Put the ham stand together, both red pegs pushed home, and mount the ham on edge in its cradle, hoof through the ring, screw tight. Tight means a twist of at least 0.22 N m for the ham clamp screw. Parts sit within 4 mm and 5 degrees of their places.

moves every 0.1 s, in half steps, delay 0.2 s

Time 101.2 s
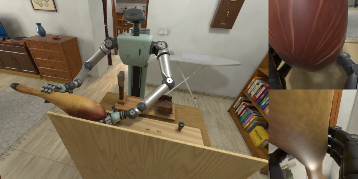C536 R367625397483465408518407532052t500456644i523524645m500525646r477525645e386644542 L445672392402519491496528596088t500554645i523437647m500448647r477468647e573627445

R506490503
Rr500493498
hold
R511480505e501492490 L498462504
R511472505e499482488 L498454504e488484497
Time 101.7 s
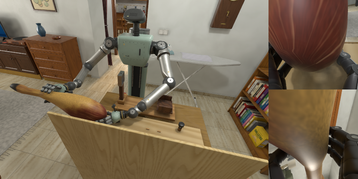C536 R367625397483465408518407532051t500457644i523524645m500525646r477524645e386644542 L445672391402518491497528596088t500554645i523437647m500448647r477468647e573627445

R509462505e501474488 L496442504e488474497
R509452505e503468488 L496434504e486464498
R509444505e503462488 L498424504e488456497
R511438505e503458488 L498418504e489452495
R511436505e501458488 L498416502e489452495
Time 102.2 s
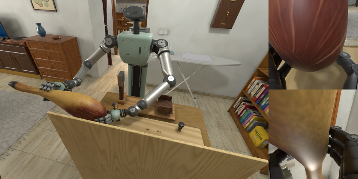C536 R367620397483465408518407532051t500457644i523524645m500525646r477524645e385639542 L445667391402518491497528596088t500554645i523437647m500448647r477468647e573622445

R509442505e503460488 L498422504e487456495
R509448505e505462487 L496428504e488456497
R509448505e505462487 L496428504e486456498
R509444505e503460488 L498426504e488456497
R511446505e504462485 L498426504e488456497
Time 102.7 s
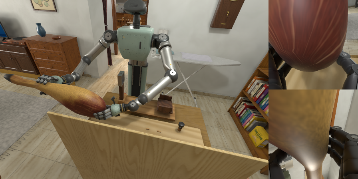C536 R367607397483465408519407532051t500457644i523524645m500525646r477524645e385627542 L445654391402518491497528596088t500554645i523437647m500448647r477468647e574610445

R511446505e504462485 L498428504e488456497
R511448505e505462487 L498428504e486458498
R509446505e505460487 L498426504e488456497
R509448505e505462487 L498428504e486456498
R509446505e505462487 L498426504e485456496
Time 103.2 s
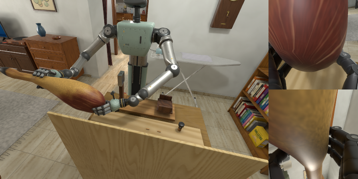C536 R367596397483465408519407532051t500457644i523524645m500525646r477524645e385616542 L445643391402518491497528596088t500554645i523437647m500448647r477468647e574599445

R511448505e504462485 L498428504e486458498
R511448507e505462487 L498428504e486456498
R511446507e505460487 L499428506e486454498
R509442505e502458486 L499422506e485452496
R511446505e504460485 L499426506e486456498
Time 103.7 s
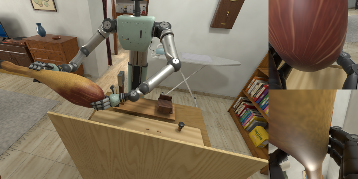C536 R367585397483465408519407532051t500457644i523524645m500525646r477524645e385605542 L445632391402519491497528596088t500554645i523437647m500448647r477468647e574588445

R511446507e504460485 L498426504e486456498
R511444507e505460487 L498426504e485454496
R509444505e504460485 L498424504e485454496
R511448505e504462485 L499428506e486456498
R511454507e506464485 L499434506e484460498
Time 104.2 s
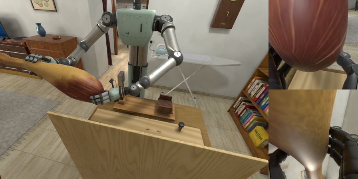C536 R367573397483465408519407532051t500457644i523524645m500525646r477524645e385593542 L445621391402518491497528596088t500554645i523437647m500449647r477468647e574576445

R511462507e508470485 L499442506e482466498
R511474505e509484487 L499454506e476482501
Re507496487 Le478494499
R511488505
L498466504
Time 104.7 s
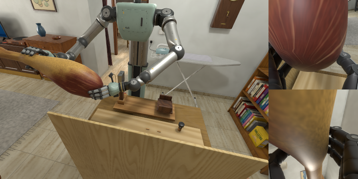C536 R367565397483465408519407532051t500457644i523524645m500525646r477524645e386584542 L445612391402518491497528596088t500554645i523437647m500449647r477468647e573567446

hold
hold
B500501500
B500505500
B500512500
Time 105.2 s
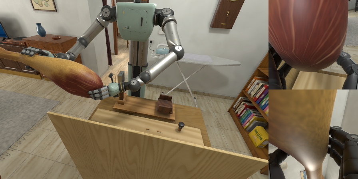C536 R367565397483465408519407532051t500457644i523524645m500525646r477524645e386584542 L445613391402518491497528596088t500554645i523437647m500449647r477468647e573568446

B500520500
B500528500
B500535500
B501542500
B501548499
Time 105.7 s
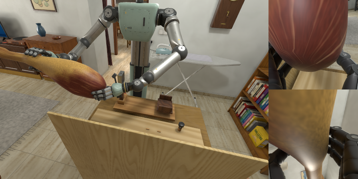C536 R373566395483465408518407532051t500457644i523524645m500525646r477524645e393584540 L452613389402519491497528596088t500554645i523437647m500449647r477468647e581568444

B500553499
B500558499
B500562499
B501566500
B501568500
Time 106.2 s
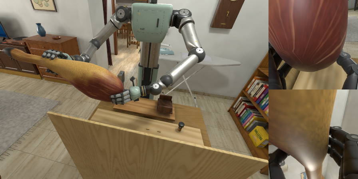C536 R400566388483465408519407532051t500457644i523524645m500525646r477524645e419584533 L478613382402519491497528596088t500554645i523437647m500449647r477468647e607568437

B500571500
B500571499
B501571499
B501569499
B500567499
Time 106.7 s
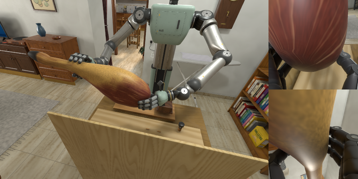C536 R437565379483465408519407532051t500457644i523524645m500525646r477524645e456584524 L515613373402518492497528596088t500554645i523437647m500449647r477468647e643568427

B500566499
B500561499
B500559500
B500553500
B501547500
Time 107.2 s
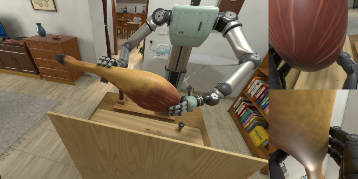C536 R471565370483465408519407532051t500457644i523524645m500525646r477524645e491584515 L549613363402518492497528596088t500554645i523437647m500449647r477468647e678568417

B501542499
B500534499
B500527500
B500520500
B500513499
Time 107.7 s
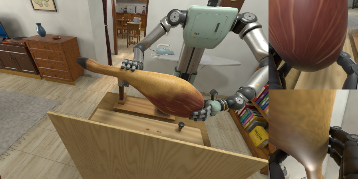C536 R497565363483465408519407532051t500457644i523524645m500525646r477524645e518584508 L575613356402518492498528596088t500554645i523437647m500449647r477468647e705568410

B500506500
hold
hold
hold
hold
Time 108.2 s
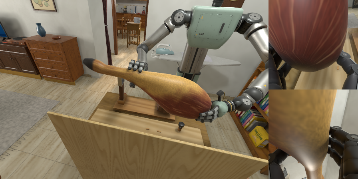C536 R502565362483465408519407532051t500457644i523524645m500525646r477524645e521584507 L580613355402518492498528596088t500554645i523437647m500449647r477468647e708568409

hold
R520488514 L516476512498500502500
R529496521500500498500 L520476518498500504500
R546508533498502496500 L537482526500502504500
R561516541498502496500 L554484532498502502500
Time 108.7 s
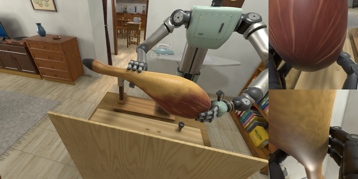C536 R502566363483465408519407532051t500457644i523524645m500525646r477524645e522585508 L580613356402519492498529596088t500554645i523437647m500449647r477468647e711568409

R574524548497502494500 L569492536498502500500
R578526549497502494500 L571496538498504500500
R578528547498502496500 L571496536498504500500
R576530547497502494500 L569498538500504500500e546494513
R574532550497502494500 L569500540500502500500e546492513
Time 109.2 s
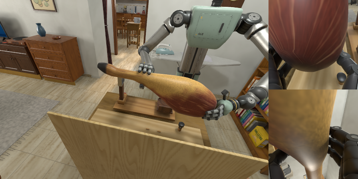C536 R515574372479464409516407533051t500457643i523524645m500525646r477524645e527590515 L595618363403522493500530595088t500554645i523438647m500449647r477469647e724568412

R572530550497502494500 L565500541498502500500e542494513
R565530555497502494500 L558500544498504498500e536494514
R555534560497502494500 L548504549500504498500e530496513
R542538567497502494500 L537506556500504498500e526498513
R533540571497502494500 L527508561500504498500e517502510
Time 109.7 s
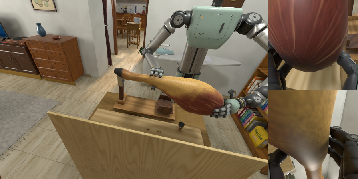C536 R532584385475464410513407534050t500457643i523524645m500525646r477524645e536597524 L613625373404526495504532595088t500555645i523438647m500449647r477469647e739566418

R527540573497502492500 L521508562498504498500e516502512
R529542575497502492500 L522510564498504498500e514504512
R531542575497504494500m500492498 L524510564500504498500e514504512
R531542575497504494500 L524510564502504498500e516502512
R529540573497502492500 L524510564500504498500e511502509
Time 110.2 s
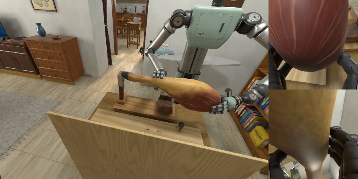C536 R539597403471463412509407536050t500457643i523524645m500525646r477524645e543599537 L621633388405531498509534594088t500555645i523438647m500449647r477469647e747566423

R525540574497502492500 L520508564500504498500
R518536570497502494500 L511508561502502498500
R510534565497502494500e523498525 L501506558502502498500
R502524548497502494500e514500514 L495500543502502500500
R498512530 L491494529
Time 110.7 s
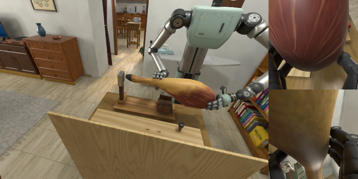C536 R543611422466463413505407537049t500458643i523524645m500525646r477524645e551599549 L627641403407536500513535593088t500555645i523438647m500450647r477469647e752566427

R502500514 L494488515504500502500
hold
hold
hold
R506494503 L499482506
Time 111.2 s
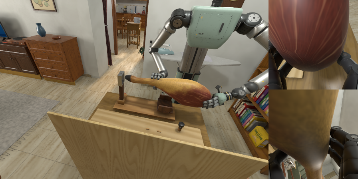C536 R541615429464463414504408538049t500458643i523524645m500525646r477524645e553598552 L626644409407538501515536592088t500555645i523439647m500450647r477470647e751568428

R504496502 L495484505
R500498498500498496500 L490486501
R496500496 L488486499504500502500
R490502497 L482486502
R482500502 L475484507504498502500
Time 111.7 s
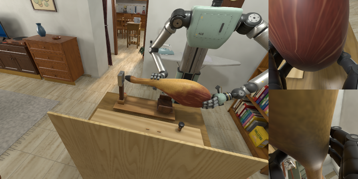C536 R541616428464463414503408538050t500458643i523524645m500525646r477524645e553599552 L625644409407538501515536592088t500555645i523439647m500450647r477470647e750569428

R473496507502500498500 L465484512
R465492514 L456482515504500504500
R462490517 L450482518
R460492517500498498500 L450482518e458520487
R459492515 L450484518505498505500e456520487
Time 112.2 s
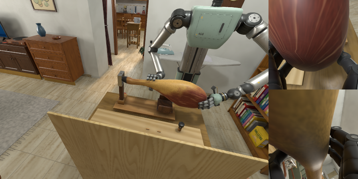C536 R533618428464464414503407537049t500458643i523524645m500525646r477524645e551597551 L617645409408539501516535592088t500555645i523439647m500450647r477470647e745572426

R461490515500500500500 L450484518e454522489
R463490514 L452486520505500505500e455524493
R466490516500498500500 L454486518e455524495
R466490516500498502500 L454490520505498507500e453526495
R465492514500500502500 L454490520e451526498
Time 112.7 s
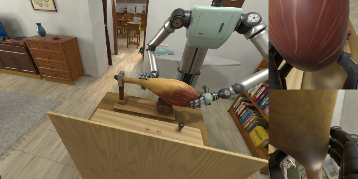C536 R519618431464464414504407537049t500458643i523524645m500525646r477524645e546594553 L603647412407537501515535592088t500555645i523439647m500450647r477470647e735577424

R465494514500500502500 L452494520505500507500e450526500
R469494514500500502500 L454496516505500507500e450526502
R471498513500500502500 L458498517505498507500e450528504
R477498513500500502500 L464496516505498507500e454526505
R485496510 L474494515505500507500e463520506
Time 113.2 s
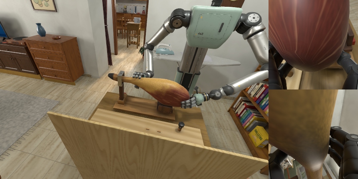C536 R507618435466464413508407536049t500458643i523524645m500525646r477524645e542591553 L590651416406534502514534593088t500555645i523439647m500450647r477470647e722585425

R495494507500498500500 L483488510e470516504
R503494506 L493484509e482508500
R508492503500500498500 Le488504499
hold
hold
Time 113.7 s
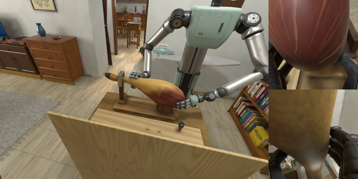C536 R502620436467463413509407535049t500458643i523524645m500525646r477524645e541591552 L584654417405532502514534593088t500555645i523439647m500450647r477470647e718588426

L499478508
R507492505 L497480510505498505500
R507492507500498498500 L498482514507498505500
R509494507502498500500 L498484516
R509494507502498500500 L498486516507496505500
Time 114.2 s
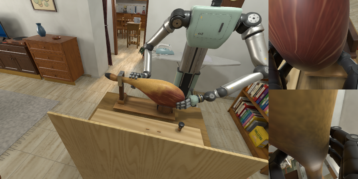C536 R502620436467464413509407535049t500458643i523524645m500525646r477524645e541591552 L585654418405532502513534593088t500555645i523439647m500450647r477470647e718588426

R509496507 L500488518
R509496507502496500500 L500486516
L500486514505498505500
R509496505 L497486512
R509500505 L499486508
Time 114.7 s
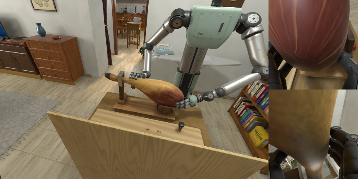C536 R502621437469465412510406534049t500458643i523524645m500525646r477524645e540591553 L585656420405531501512533594088t500555645i523439647m500450647r477470647e718590428

R508500503 L499486506
R508498503 L499486506
R506496503 L501484506
R504494504 L503484506502500502500
R502492504 L505484505
